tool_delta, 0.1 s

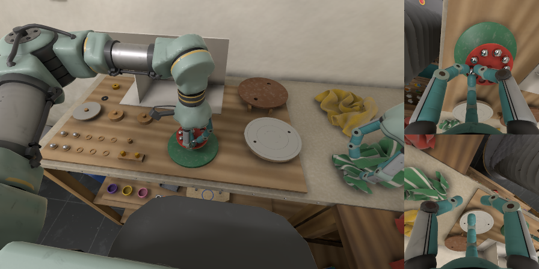R 332 308 179, 0 100 0, -99 0 14, 40, tips 0 -28 146, 24 14 147, -24 14 147. L -24 405 317, 0 100 0, -64 0 77, 11, tips 0 13 146, 12 -6 146, -12 -7 146. Base. Head 8 50. Camera 1355, 0 77 64, 100 0 0

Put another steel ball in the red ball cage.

R500500500500500500501t500500500i500500500m500500500 L501501499500500500489t500494497i493504496m507504496 B500500500
